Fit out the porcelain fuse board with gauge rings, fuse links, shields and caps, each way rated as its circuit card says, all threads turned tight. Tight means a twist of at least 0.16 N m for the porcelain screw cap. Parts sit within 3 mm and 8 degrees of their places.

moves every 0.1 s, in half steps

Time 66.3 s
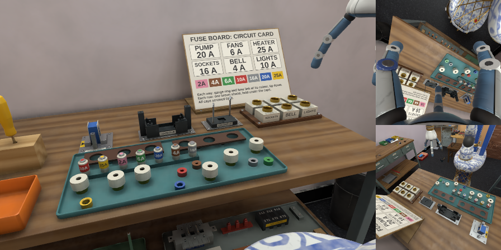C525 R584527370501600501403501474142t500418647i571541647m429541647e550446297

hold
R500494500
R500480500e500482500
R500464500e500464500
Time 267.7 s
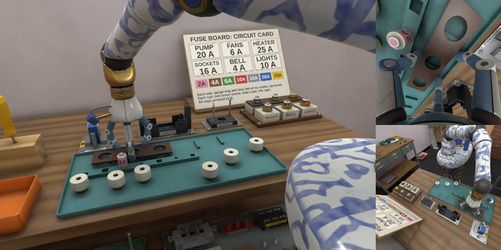C525 R459585401500600500476500597070t500455646i536523646m464521646e507489344

R501500496m494503500
Rt500495501i508502502m491504501
Rt500498500i505501501m495502500
Ri501500500m499501500
Rt500501500
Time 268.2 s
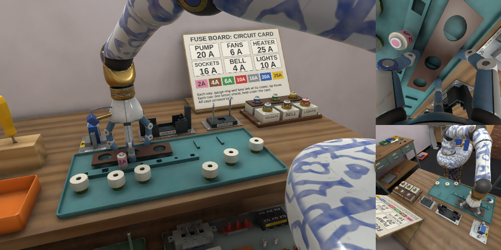C525 R459585401500600500475500597084t500450647i543524647m457525647e507489344

R502502500
R502504502500502500500
R502504502
R502504502
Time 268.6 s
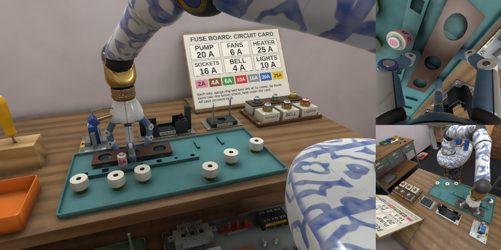C525 R460586401500600500476500597082t500451647i543524647m457525646e507489344

R502504500t500503500i497499500m502498500
Rt500505500i495498500m504497500
Rm504497500
Rt500500499i496498500m504498500
Rt500499500i501500500m504497500
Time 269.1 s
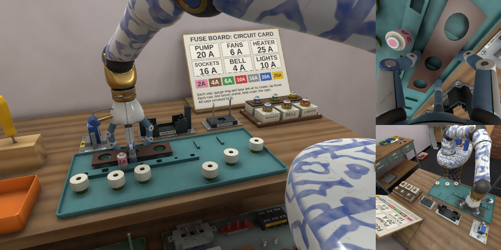C525 R460587401500600500476500597076t500453647i539523647m460523647e507489344

Ri501500500m504497500
Rm500499500
Rt500505499i495497499m503498499
Rt500509499i490494499m507495499
Rt500511499i487492498m511493498
Rm511493498
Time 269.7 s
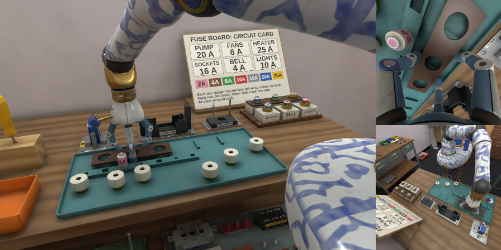C525 R460587401500600500476500597070t500454647i535522646m464522646e507489344

Rt500512498i491493498m511492498
Ri493492498m507493498
Rm505493498
hold
R500498500
R500496500t500511498i495491498m504492498
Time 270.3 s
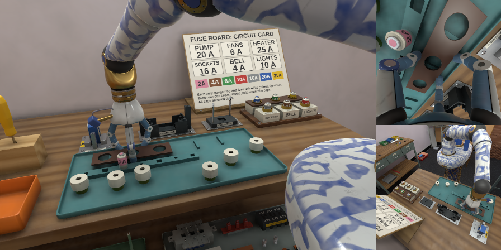C525 R460587401500600500476500597066t500454647i532522646m468521646e507489344

R500492500
R500490500
R500488500i495491498m504491499
R502486500
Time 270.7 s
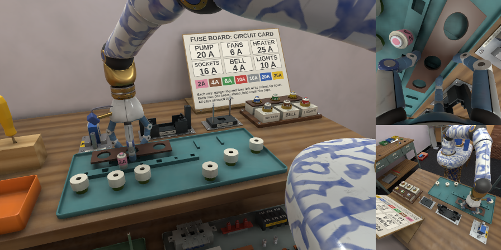C525 R460585401500600500476500597066t500453647i533521646m468520646e508488344

R502484500
R500488500
Ri496491498m503492498
hold
R502500500
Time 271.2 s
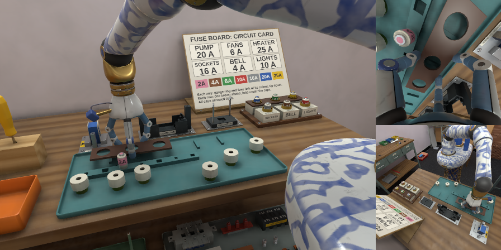C525 R460583401500600500476500597066t500453647i532520646m467520646e508487343

Ri497491499m502492499
hold
hold
hold
R500494500
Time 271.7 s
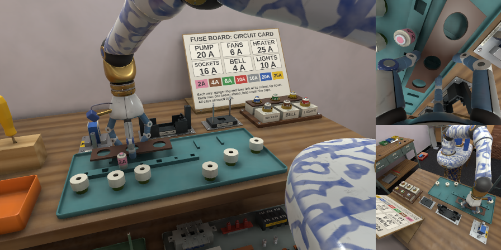C525 R460583401500600500476500597067t500453647i533520646m467520646e508487343

R500484500
R502462502
R511442504
R534426513
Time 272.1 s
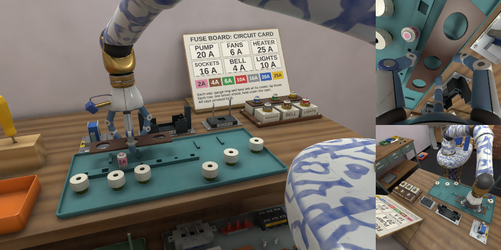C525 R461576401500600500476500597067t500453647i533520646m467520646e509482343

R557420524
R580434535
R593454540e532448507
R602472545e532458513
